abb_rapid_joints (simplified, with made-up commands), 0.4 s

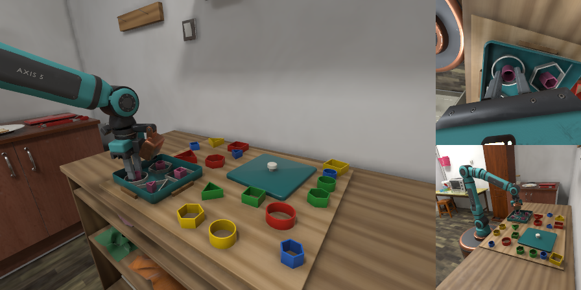R joints -9 -9 124 2 63 65, 531 76 44, 4 3 -100, 84 54 5, 27. Base. Camera 304 -543 340, 65 68 -34, 71 -70 -5
MoveAbsJ [-8.5,-9.5,123.9,1.7,62.9,65.1], v10, fine, tool0;
g_MoveTo 27.5;
Set_base [0.0,0.0,0.0];

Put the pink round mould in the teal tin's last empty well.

MoveAbsJ [-8.6,-9.4,124.0,1.6,62.8,65.1], v10, fine, tool0;
g_MoveTo 42.5;
Set_base [0.1,0.0,0.0];
